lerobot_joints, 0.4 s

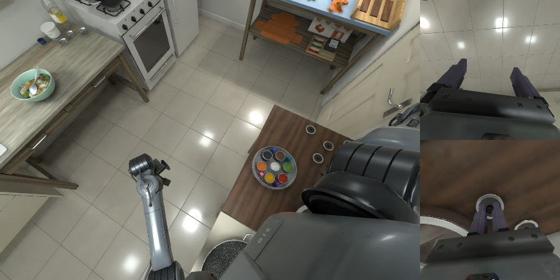R joints -47 69 -67 87 26 -12 -99, -176 -485 24, -1 0 -100, -10 -99 0, 16. L joints 13 -6 -29 82 12 -96 18, 462 33 149, 0 0 -100, 0 100 0, 94. Torso joints 693. Base. Camera 199 -40 940, 25 -26 -93, -72 -69 0
{"right_j1.pos": -47.1, "right_j2.pos": 68.6, "right_j3.pos": -67.4, "right_j4.pos": 86.8, "right_j5.pos": 26.0, "right_j6.pos": -11.6, "right_j7.pos": -98.7, "right_grip.pos": 17, "left_j1.pos": 12.7, "left_j2.pos": -5.8, "left_j3.pos": -28.9, "left_j4.pos": 81.5, "left_j5.pos": 11.7, "left_j6.pos": -95.5, "left_j7.pos": 17.8, "left_grip.pos": 100, "t1.pos": 693.2, "forward.pos": 0.0, "left.pos": 0.0, "turn_left.pos": 0.0}

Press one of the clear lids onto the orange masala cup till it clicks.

{"right_j1.pos": -48.4, "right_j2.pos": 70.6, "right_j3.pos": -67.7, "right_j4.pos": 89.5, "right_j5.pos": 27.4, "right_j6.pos": -12.3, "right_j7.pos": -98.6, "right_grip.pos": 8, "left_j1.pos": 12.7, "left_j2.pos": -5.9, "left_j3.pos": -29.0, "left_j4.pos": 81.4, "left_j5.pos": 11.7, "left_j6.pos": -95.5, "left_j7.pos": 17.8, "left_grip.pos": 100, "t1.pos": 693.4, "forward.pos": 0.0, "left.pos": -0.1, "turn_left.pos": 0.0}
